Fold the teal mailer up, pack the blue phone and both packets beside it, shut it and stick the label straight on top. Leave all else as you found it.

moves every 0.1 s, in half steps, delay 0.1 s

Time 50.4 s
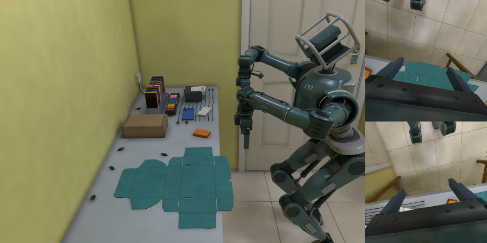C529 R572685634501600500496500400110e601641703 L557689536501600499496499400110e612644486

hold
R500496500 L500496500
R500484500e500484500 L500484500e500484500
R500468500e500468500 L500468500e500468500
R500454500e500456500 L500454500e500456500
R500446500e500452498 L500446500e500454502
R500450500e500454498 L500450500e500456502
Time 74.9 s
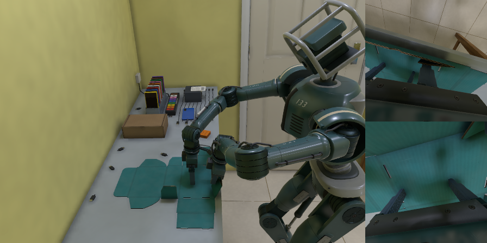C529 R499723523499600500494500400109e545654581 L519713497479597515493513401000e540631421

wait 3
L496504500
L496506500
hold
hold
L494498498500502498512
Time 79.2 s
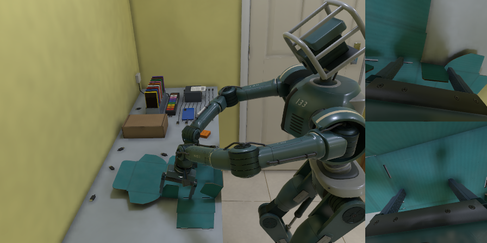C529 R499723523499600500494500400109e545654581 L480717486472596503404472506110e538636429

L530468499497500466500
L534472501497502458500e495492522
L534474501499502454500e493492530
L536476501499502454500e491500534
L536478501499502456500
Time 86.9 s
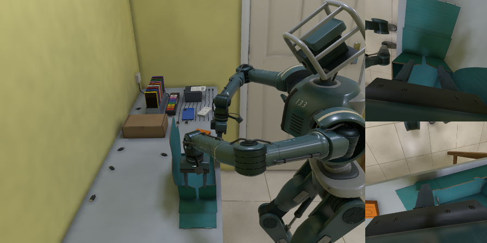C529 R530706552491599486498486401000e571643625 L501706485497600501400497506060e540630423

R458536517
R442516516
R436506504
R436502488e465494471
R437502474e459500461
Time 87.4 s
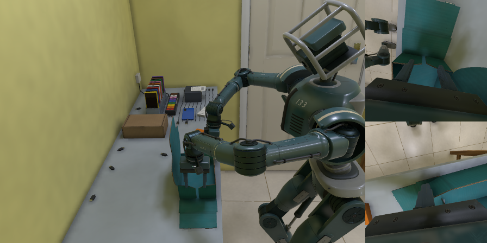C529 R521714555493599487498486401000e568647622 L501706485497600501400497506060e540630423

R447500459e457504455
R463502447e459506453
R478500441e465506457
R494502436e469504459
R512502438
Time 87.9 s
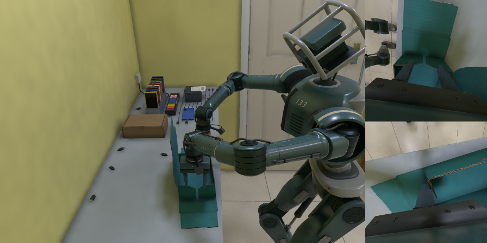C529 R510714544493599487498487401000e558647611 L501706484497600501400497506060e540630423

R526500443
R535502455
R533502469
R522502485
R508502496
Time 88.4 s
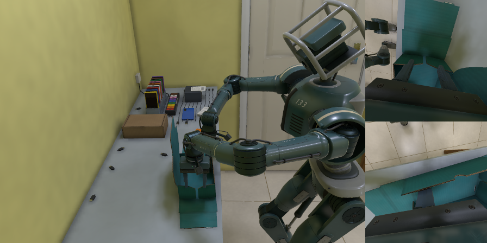C529 R516714531493599487498486401000e553648605 L501706485498600501400498506060e540630423

hold
hold
R486476508500500496500
R475450519500500492500
R465438537502500490500
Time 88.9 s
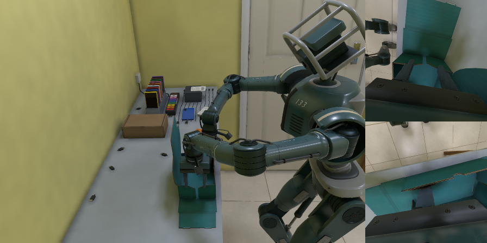C529 R515711531494599486498486401000e553648605 L501706485498600501400498506060e540630423

R463448555504500490500
R466468577508500494500e513472524
R473492593512500498500
R477506599514500500500
R479512599512500500500
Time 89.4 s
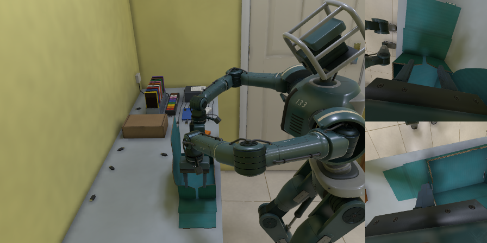C529 R508702550500600493497493400000e556641610 L501706485498600501400498506060e540630423

R483520597510500500500
R487532594508502500500
R492542586e531506531
R496548582502500500500
R498550578
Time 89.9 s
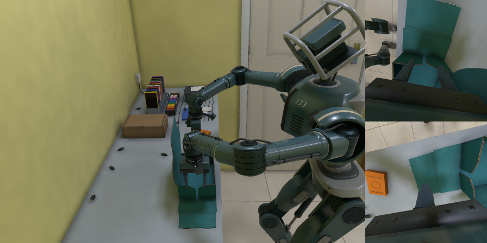C529 R505709574500600499497499400000e563642618 L501706485498600501400498506060e540630423

R500554572
R499554546
R498552518
R498538500
R498520494
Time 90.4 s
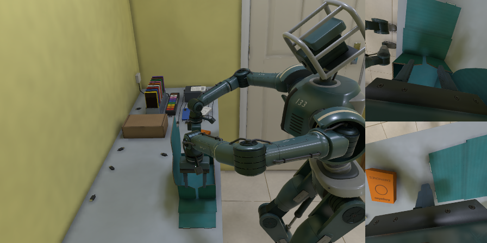C529 R505723587500600500497500400000e568647622 L501706485498600501400498506060e540630423

R498508490
R498504484
R497504478
R499504476
R500504482
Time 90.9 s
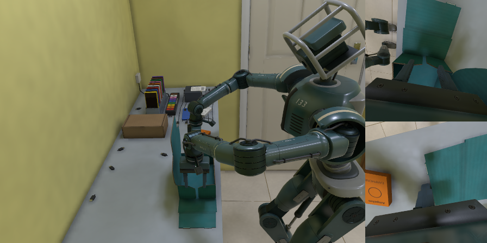C529 R505724584500600500497500400000e567648621 L501706485498600501400498506060e540630423

hold
hold
R498492492498494514500
R498482494497488528500e533484531
R498476492493490536500
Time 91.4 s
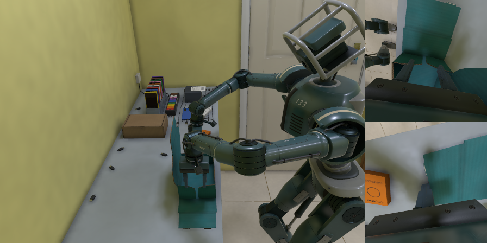C529 R505723584494600501499501400000e568648622 L500706485498600501400498506060e540630423

R498476490487494536500
R498480490481498533500
R498482488475500529500
R498482486469502521500
R500480486464502511500
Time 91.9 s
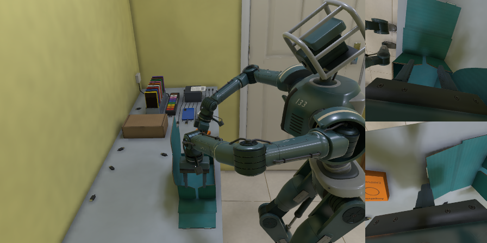C529 R504718583465593487503487401000e581646631 L501706484498600501400498506060e540630423

R500480484462504503500
R500482482462504499500
R499484476462502495500
R499486474462500491500
R497486470462498487500
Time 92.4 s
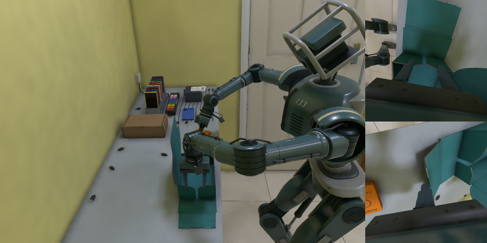C529 R505713579464583459500456410000e589646635 L501706484498600501400498506060e540630423

R497490468464494485500
R497488468468488483500
R499484470471484481500
R499478468475480479500
R497474462477480479500
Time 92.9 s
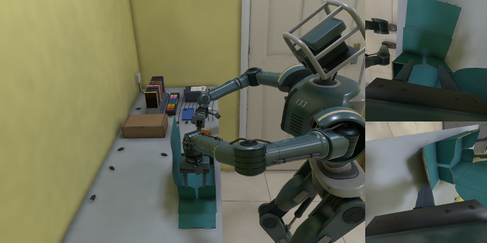C529 R505709572480572433498432427000e585650632 L501706484498600501400498506060e540630423

R497464450480480483500e455506473
R498456440482484486500e461498477
R498456430486490492500
R498464426492496496500
R498476426496500500500
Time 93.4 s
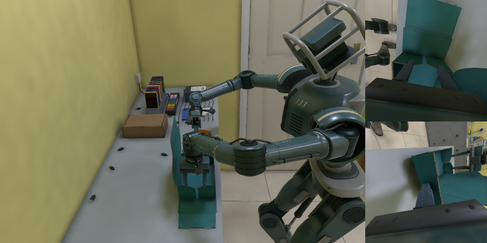C529 R504699558498561421498421439000e575652626 L501706484498600501400498506060e540630423

R498486434
R497494458
R498498486
hold
hold
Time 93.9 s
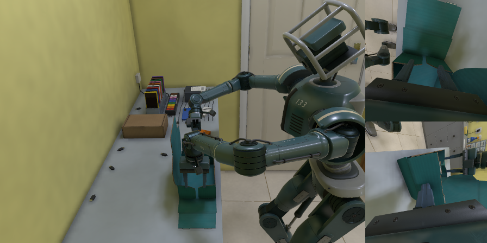C529 R504696547497561420498420440000e572652624 L501706484498600501400498506060e540630423

hold
hold
R498504500
R496504500
hold
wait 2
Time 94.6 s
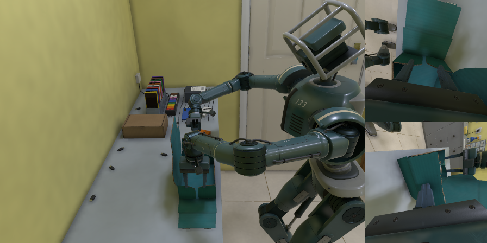C529 R504696547498560420498420440000e572652624 L501706484498600501400498506060e540630423

R498508498500500500515
R498512498502500500530
R498516500
R498516498502500500538
R498516498
R498516498502500498535
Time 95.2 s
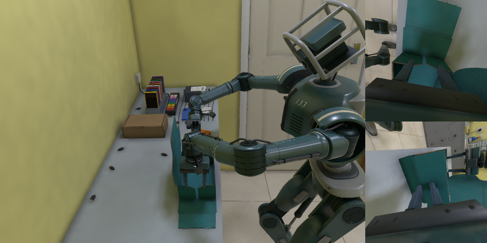C529 R504699547497561421498421439024e571653623 L501706484498600501400498506060e540630423

R498518498
R498518496502500500500e494498496
R498514482508500500500
R497510468518500500500
R499510466526500499500
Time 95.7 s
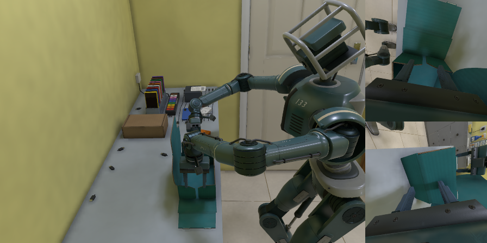C529 R503702545498563423498423437059e570653622 L501706484498600501400498506060e540630423

R499508474534500499500
R498512482538500503500
R494516488538500507497
R492518494538502511500
R490518498538502513497
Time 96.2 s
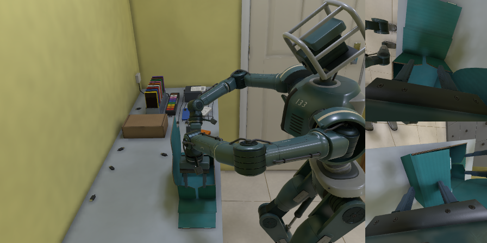C529 R503705539496583444499444417057e563646617 L501706485498600501400498506060e540630423

R490518498536504517500e477466479
R488518498535506519500e477466477
R488518500533506521500
R488522500531506523497
R486524500527506527500
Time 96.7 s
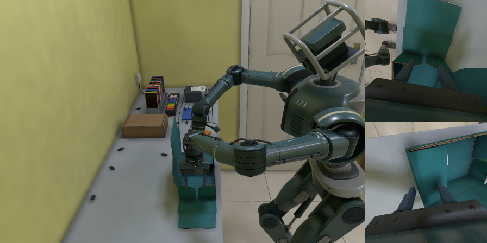C529 R501709539480594474502473404054e557638611 L501706485498600501400498506060e540630423

R486526498525508529492
R486530502523510529500
R486534506523510529492
R490536510517508522500
R494538506508504512500
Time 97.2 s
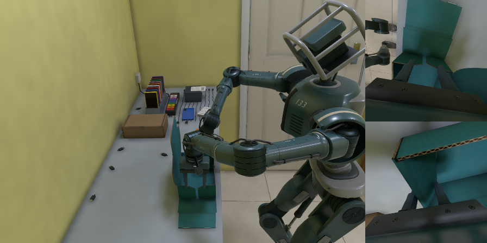C529 R498715539455589497499496400036e552639605 L501706485498600501400498506060e540630423

R496528510
R498512512502500500491
R498502512
R498502514502500498488
R498502516
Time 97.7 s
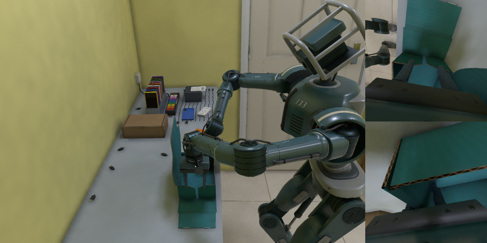C529 R497720541450586501497499400028e552642604 L501706485498600501400498506060e540630423

R500502514502500500490
R500502510502500500491
R498502508502500500492
R498500504504500498494
R498498502502500498495
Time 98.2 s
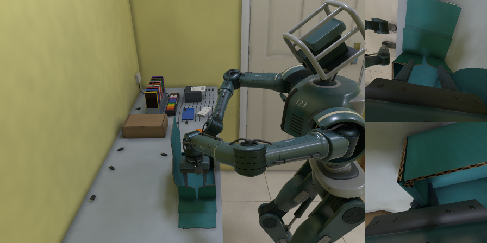C529 R497719543450586501497499400010e553642606 L501706485498600501400498506060e540630423

R500498502500498498495
hold
hold
hold
R500514502498500500508
R500526502500500500500e498510494
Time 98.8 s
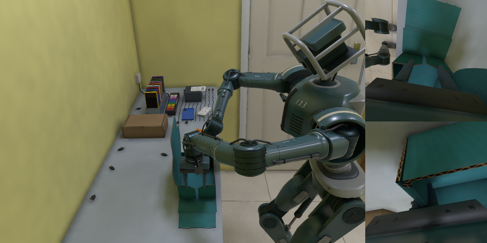C529 R497719543450586502496501400008e553642605 L501706485498600501400498506060e540630423

R500532504506504498500e492510484
R500534506512506498508e485508474
R500538510516510498500e483516468
R498540510520512499500
R498540510518512500500
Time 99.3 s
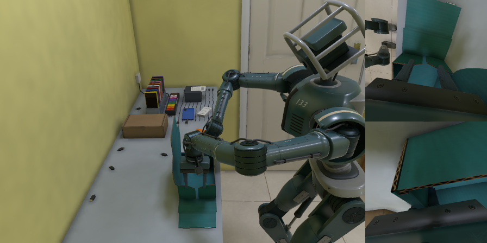C529 R497721543451587506495505400011e551642603 L501706485498600501400497506060e540630423

R498540510516512500508
hold
R498540508512510502508
hold
R498540506510508502500
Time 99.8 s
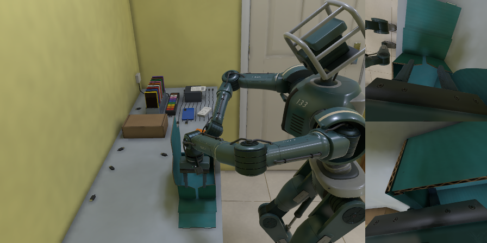C529 R497721544451587510493508401014e550642601 L501706485497600501400497506060e540630423

R498536506508506502500 L500514498
R498526502496500502500 L500498498
R498514498486494502500 L502480494498498494497
R498510498486490502500 L500470486500484496500e506476490
L497474474500472498500e509480480
R498512500498496504508 L497488464500464500497e511490474
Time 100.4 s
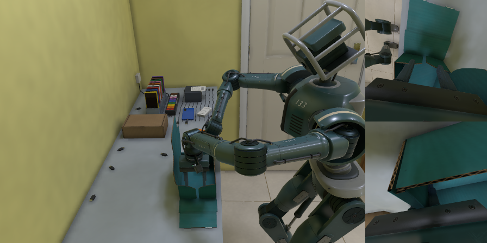C529 R497721543452587503496501400012e552642605 L501703483500600501400500502057e540628422

L499500462500462500500e513492472
R500512502500498502508 L499502462500462500497e513496472
L499502464500462498500e513498474
R500512502500500502508 L499502464500462498497
L499504464500462500500
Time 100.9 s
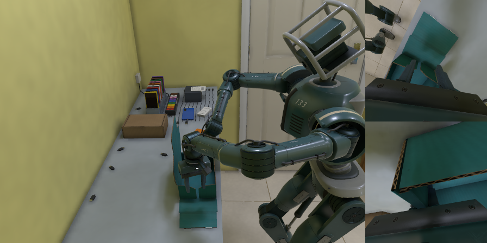C529 R497721543451587502497500400010e553642605 L501701473500600501405500468051e544626415

L499506462500462500497
L497508462500460500500
L497510464500460498497
L499514464500462498500
L499516464500462500497
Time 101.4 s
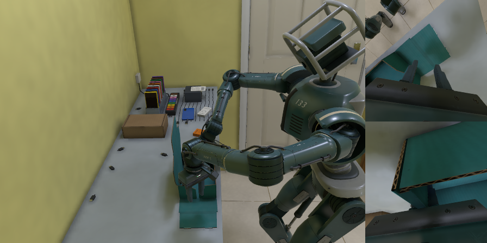C529 R497721543451587502496500400009e553642605 L501703464499600501423500437042e547627408

L499518464500462500500e512502482
L499522466500462500497e510500486
L497524466500462500500
L497526466500462500497
L497528464500462498500
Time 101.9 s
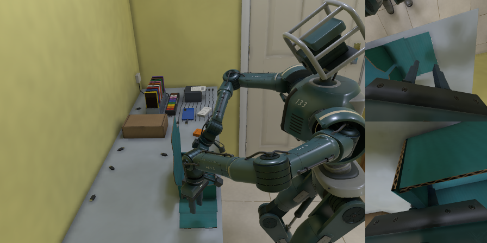C529 R497721543451587502496500400009e553642605 L501708454499600501449500414036e550628403

L497528464500462498497
L497528466500462500500
L499530466500462500497
L499532468500464500500
L497540478500472500497
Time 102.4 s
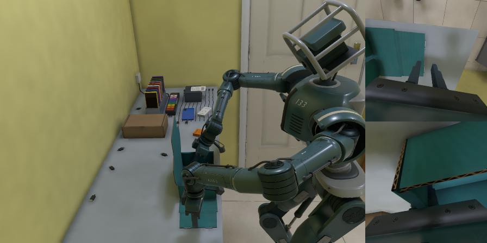C529 R497721543451587502496500400009e553642605 L500715445500600500482500402027e553631399

L498548488500482500500e494516506
L500540498500492500497
L498524504
L498510512500500500497
R500512502500498502508 L498506518
